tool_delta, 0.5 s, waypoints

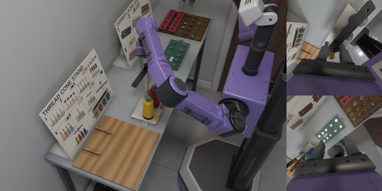R 225 820 1367, -10 99 14, 79 0 61, 64. L 13 904 998, 0 100 -1, 100 0 2, 37. Base. Camera 1131, 0 75 66, 100 0 0

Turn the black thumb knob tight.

R500500500 L500500500500500350500 B500500500
